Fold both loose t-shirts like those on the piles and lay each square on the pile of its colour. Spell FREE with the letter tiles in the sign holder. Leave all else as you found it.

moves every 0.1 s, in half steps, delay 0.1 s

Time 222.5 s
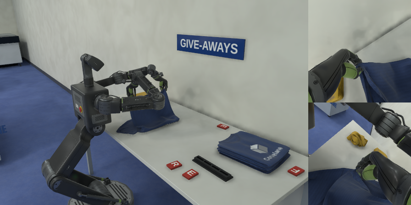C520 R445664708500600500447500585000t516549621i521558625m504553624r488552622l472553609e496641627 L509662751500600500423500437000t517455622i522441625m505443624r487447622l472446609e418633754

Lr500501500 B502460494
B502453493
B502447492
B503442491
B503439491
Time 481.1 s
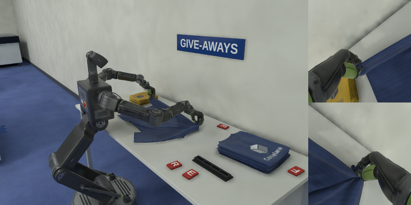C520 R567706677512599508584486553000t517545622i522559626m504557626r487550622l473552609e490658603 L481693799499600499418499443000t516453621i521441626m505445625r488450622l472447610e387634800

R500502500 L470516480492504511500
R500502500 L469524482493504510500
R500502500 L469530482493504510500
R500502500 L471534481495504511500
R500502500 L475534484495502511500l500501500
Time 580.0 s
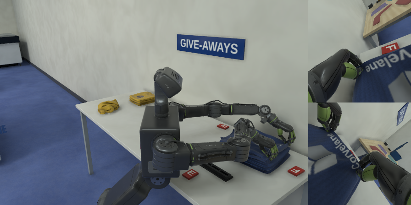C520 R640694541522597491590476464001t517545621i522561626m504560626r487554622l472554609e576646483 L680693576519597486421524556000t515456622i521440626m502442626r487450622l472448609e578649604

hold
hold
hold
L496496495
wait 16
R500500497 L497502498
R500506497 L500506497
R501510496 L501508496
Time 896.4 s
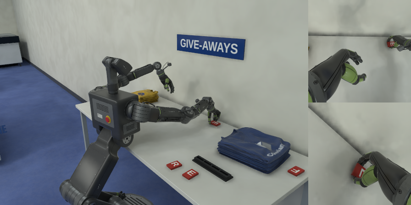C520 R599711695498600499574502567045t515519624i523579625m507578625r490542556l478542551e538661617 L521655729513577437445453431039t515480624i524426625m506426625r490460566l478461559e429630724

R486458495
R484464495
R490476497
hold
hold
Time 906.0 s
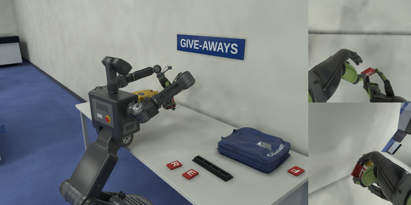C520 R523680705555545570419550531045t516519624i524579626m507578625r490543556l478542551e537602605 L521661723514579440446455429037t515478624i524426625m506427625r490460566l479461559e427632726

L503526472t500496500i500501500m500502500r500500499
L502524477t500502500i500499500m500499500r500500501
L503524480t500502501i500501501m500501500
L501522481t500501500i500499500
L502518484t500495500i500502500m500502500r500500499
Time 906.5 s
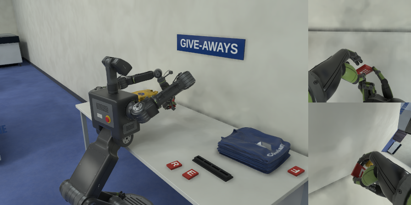C520 R523680705555545570419550531045t516519624i524579626m507578625r490543556l478542551e537602605 L522669717514580441447456428035t515478624i524427626m506428625r490460566l479461559e426636726

L502512487t499500500m500501500r500500499
Lt500502500
L498500496t500503500m500499500
hold
hold
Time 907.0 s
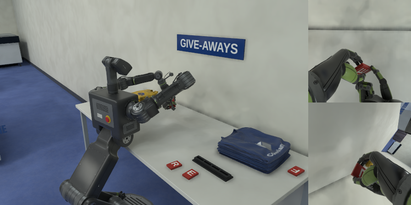C520 R523680705555545570419550531045t516519624i524579626m507578625r490543556l478542551e537602605 L522671715514580441447456428034t515478624i524429625m506429625r490460566l479461559e427637726

Lt500499500m500501500
Lt501493499i500503499m500504499
Lt500498500i500502500m500502500
Lt501493499i499504500m500503499l500500499
Lt500499501i500502501m500502501l500500501
Lt500494499i500502499m500503499l500499500
Lt499499501i500503500m500503501r500500501l500500501
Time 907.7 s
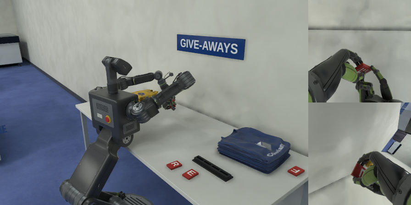C520 R523680705555545570419550531045t516519624i524579626m507578625r490543556l478542551e537602605 L522671715514580441447456428024t516472624i523433625m506432625r490460566l479461559e427637726

Lt500494499i500504499m500503499r500499500l500500499
Lt500501501i500501501m500501501r500500501l500501500
hold
Lt500502500l500500501
Lt500494499i500503499m500503499r500500499l500499500
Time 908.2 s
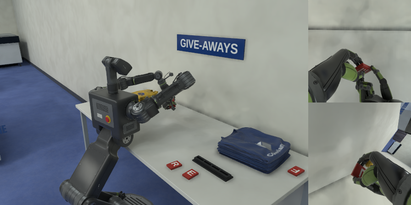C520 R523680705555545570419550531045t516519624i524579626m507578625r490543556l478542551e537602605 L522671715514580441447456428020t515470625i524435626m506435626r490460566l479461559e427637726

Lt500496500i500505500m500505500
Lt500493499i500505499m500504499
Lt501485495i499508498m500507497r500500497l501500498
Lt502479491i498509496m499509495l501500497
Lt502486494i499506497m499506497r500500497
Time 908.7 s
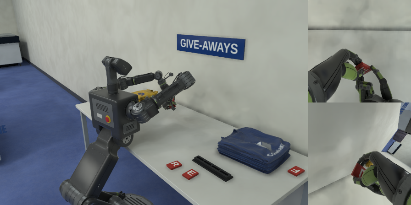C520 R523680705555545570419550531045t515519624i524579626m507578625r490543556l478542551e537602606 L522671715514580441447456428008t515463623i523441625m506440624r490460564l479461558e427637726

Lt502481492i499509496m499509496r500500497l501500498
Lt503480491i499510496m500509495r500500497l500500498
Lt503478491i498512496m500511495r500500497l500500498
Rt503521495m499489497 Lr500500497l500500498
hold
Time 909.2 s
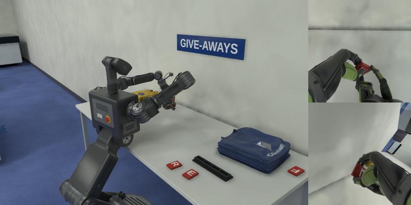C520 R523680705555545570419550531045t515519624i524579626m507578625r490543556l478542551e537602606 L522671715514580441447456428007t515463623i523441624m506441624r491460560l479460554e427637726

Lr500499498l500499498
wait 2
Rt501511498i500494499m500495498 Lr499499499l500499499
Rt500500501i500499500m500499500
Rt500498500i500502500m500502500
Rt500497500i500504500m500504500 Lr500498499
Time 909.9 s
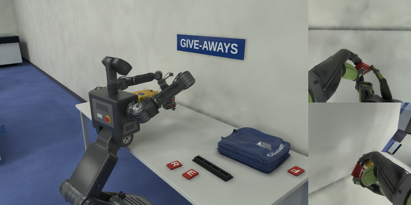C520 R523680705555545570419550531047t515516625i524579626m506578625r490543556l478542551e537602606 L522671715514580441447456428007t515463623i523441625m506441624r490459557l478459552e427637726

Rt500489499i500511500m500511500r500499502l500499501
Ri500509500m500509500r500498504l500500503
Rt500493500i500503500m500504500r500499503l500499503
Rt500498500r500499506l501498505
R494496491l501499503
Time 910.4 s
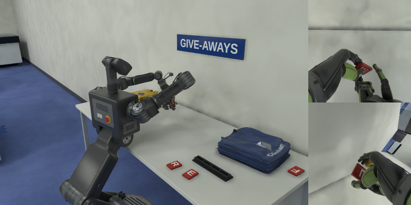C520 R523680705555545570419550531068t515506624i524589626m506588625r490541560l478541554e537602605 L522671715514580441447456428007t515463623i523441625m506441624r490457556l478459551e427637726

R488492476r500499505l500500503
R482490467r500500502l500500502
R480488463r500500502
R480488463t500499500m500501500r500500501
R479490465l501500501
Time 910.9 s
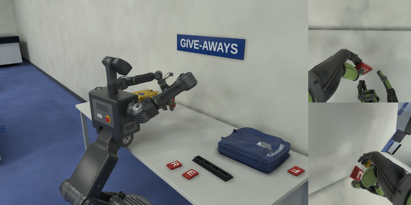C520 R520678698555545571419550531067t515506624i524588626m506588625r490540566l478540558e539603600 L522671715514580441447456428007t515463623i523441625m506441624r490457556l478459551e427637726

R483492473
hold
R498498496
hold
hold
R505494489497508508500 L496496499504502501500
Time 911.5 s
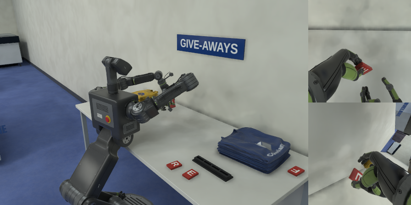C520 R517677694555545570419550531068t515505624i524588626m506589625r490540566l479540559e540603596 L522671715514580441447456428007t515463623i523441625m506441624r490457556l478459551e427637726

R514488481494516515500i500501499e500490480 L493492500512504501500
R520482473491520518500e504494468 L488490499514506501500
R525480469491520518500i500501500e507500463 L486488499514508501500e493482502
R528480466491520518500e509504457 L486490502514508501500
R532480464491520518500e512510454 L486488502514508501500
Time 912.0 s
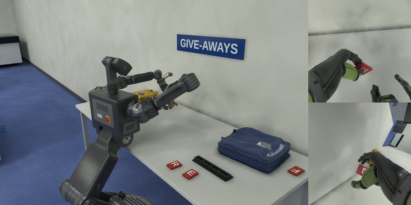C520 R523674687557557559418541540069t515505624i524589625m506589625r490540566l479540559e541601590 L520670716510586449443463426007t515463623i523441625m506441624r490457556l478459551e425635727

R534480460491520518500e515524449 L483490503513506502500
R535480459491522518500e515526449 L483488503513506502500
R536482457491522518500e508518452 L482490504516508502500
R536482457493520517500t500499500m500501500 L480488503514508501500
R536484457493520517500 L479492505514506501500
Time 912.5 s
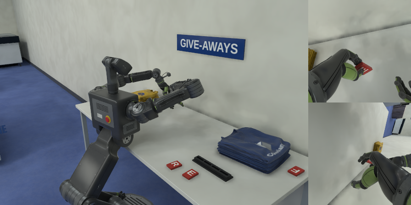C520 R532670676556571542421530553069t515505624i524589625m506589625r490540566l479540559e544606576 L516668717506592461439472426007t515463623i523441625m506441624r490457556l478459551e423631727

R538484458491520518500 L479492505514506501500
R542486459493518517500 L476492505512506501500
R546490457495514516500e501520458 L474492508512504501500
R553492455495514516500e500522456 L470494510512504501500
R560490452495514516500e500526460 L467494511512502501500
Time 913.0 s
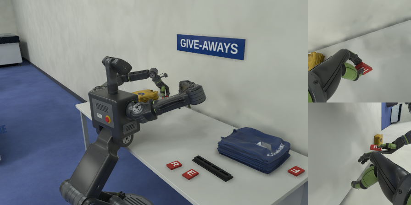C520 R544668664549582530426521564070t515504624i524589625m506589625r490540566l479540559e544611563 L510666719504596472436481426007t515463623i523441625m506441624r490457556l478459551e418629729

R566490451495514516500e498528462 L463494513510502500500
R568490451495514516500e500528470 L462492514510502500500
R570492452497512515500e497518473 L461492516510504503500
R572492453495512516500 L458494516510504503500
R573492454495514516500 L458496516512502501500
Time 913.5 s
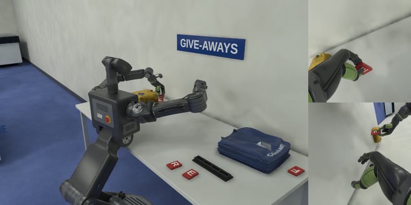C520 R562666650538590521432512572070t515504624i524589625m506589625r490540566l479540559e544618553 L501665724502598482434487426007t515463623i523441625m506441624r490457556l478459551e410628731

R569492457497514518500 L458496516512502501500
R566494457497514515500 L462496514510502500500
R561494461497514515500 L465496514510504500500
R555492466495514516500e505496516 L468496514512504501500
R549494471495512516500e505492521 L469496512510502503500
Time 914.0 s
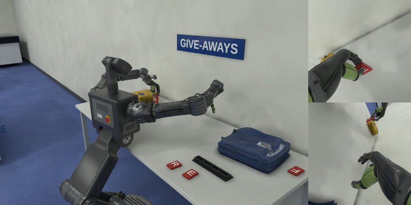C520 R580665639525596514440504580070t515504624i524589625m506589625r490540566l479540559e544622552 L491665728501600492432495427007t515463623i523441625m506441624r490457556l478459551e400628733

R539494477497512515500 L476496509510502503500
R530496483497512515500 L481496506510502500500
R515494489497508510500 L489496502507502500500
R504496495
L498498499500500500500
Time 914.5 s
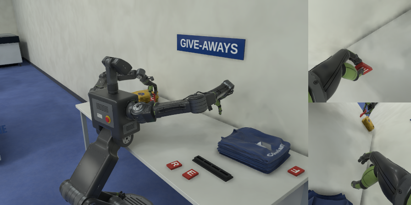C520 R589664634514599510448499585070t515504624i524589625m506589625r490540566l479540559e546621557 L486664730500600500431500428007t515463623i523441625m506441624r490457556l478459551e396627733

R497498500 L497498500
hold
hold
hold
R496496502
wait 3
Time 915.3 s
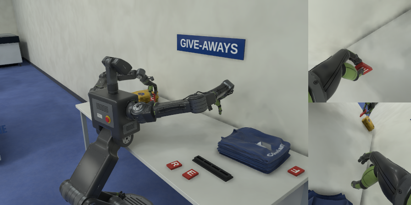C520 R589664634514599509448500585070t515504624i524589625m506589625r490540566l479540559e546621557 L486664730500600500431500428007t515463623i523441625m506441624r490457556l478459551e396627733

B500498500
B499493500
B497486500
B495479500
R503500492 B493471500
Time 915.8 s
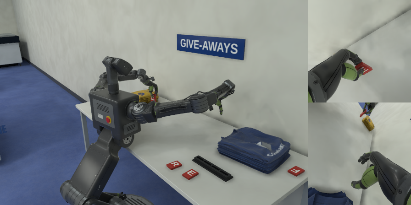C520 R590664631515599509448500585070t515504624i524589625m506589625r490540566l479540559e548621555 L488665728500600500431500428007t515463623i523441625m506441624r490457556l478459551e397627730

B492464499
B491458499
B490453499
B488448500
B487444500
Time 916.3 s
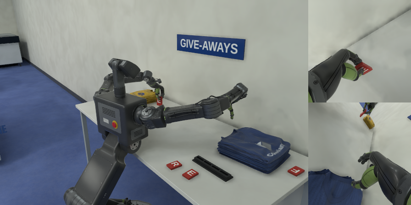C520 R603664612515599509448500585070t515504624i524589625m506589625r490540566l479540559e559621537 L501665708500600500431500428007t515463623i523441625m506441624r490457556l478459551e409627713

B487440500
B487438499
B486437499
B485436499
B486436499
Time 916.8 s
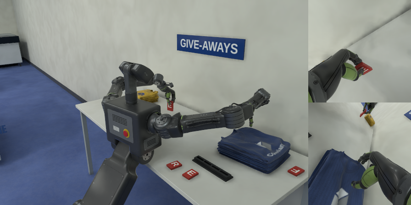C520 R622665583514599509448500585070t515504624i524589625m506589625r490540566l479540559e577621510 L520665680500600500430500428007t515463623i523441625m506441624r490457556l478459551e428627686

B486437499
B487439500
B487442500
Lt502479491i498512495 B488446499
B489450499
